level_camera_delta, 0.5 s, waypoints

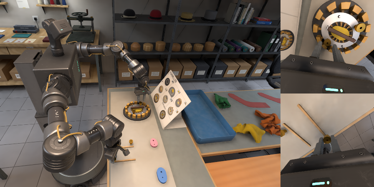R -92 833 466, 0 100 0, -28 0 -96, 24. L 63 805 958, 0 100 0, -93 0 -37, 35. Base. Camera 904, 4 61 79, 100 -7 0

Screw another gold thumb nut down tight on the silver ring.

R516448589500431500492 L478472578500500500500 B500500500
